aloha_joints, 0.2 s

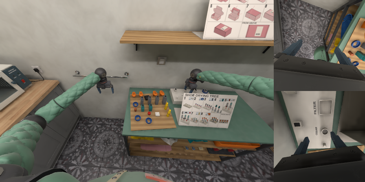R joints 81 53 -103 80 -93 69 -73, 861 -462 965, 1 -1 -100, -98 -20 0, 73. L joints 39 45 -41 102 58 -103 41, 760 329 1006, 0 0 -100, 6 -100 0, 110. Torso joints 874. Base. Camera 148 4 1637, 71 5 -70, 6 -100 0
[0.676, 0.784, -0.714, 1.778, 1.008, -1.790, 0.722, 1.00, 1.411, 0.917, -1.793, 1.399, -1.630, 1.204, -1.270, 0.66, 0.874, 0.000, 0.000, 0.000]

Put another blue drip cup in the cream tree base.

[0.674, 0.783, -0.715, 1.777, 1.006, -1.788, 0.721, 1.00, 1.421, 0.908, -1.805, 1.497, -1.656, 1.215, -1.229, 0.66, 0.876, 0.000, 0.000, 0.000]
